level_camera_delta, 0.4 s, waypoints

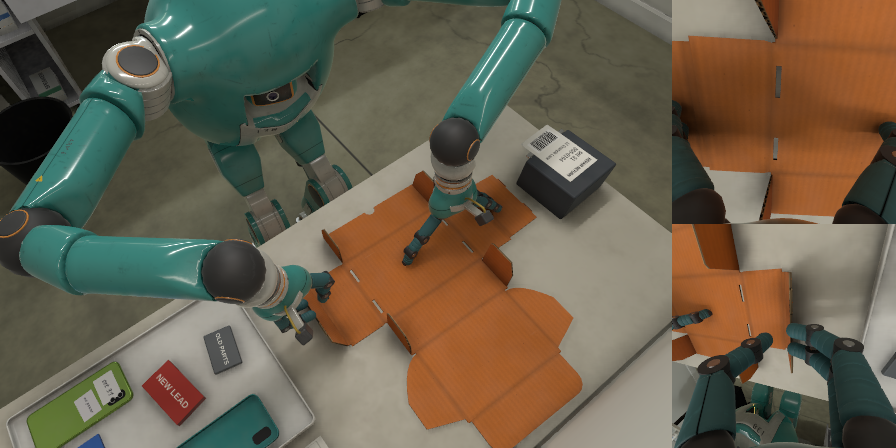R -74 714 275, 28 94 18, -78 34 -52, 14, tips 0 -21 146, 12 11 144, -12 11 144. L 177 796 438, 12 98 -15, -83 2 -56, 126, tips 0 102 125, 12 -103 128, -12 -103 128. Base. Camera 794, -4 86 51, 100 5 0

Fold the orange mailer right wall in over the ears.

R465524476505500493504t500500500i500506503m500506503 L500512502502499499500t500497502i500501500m500506504 B500500500
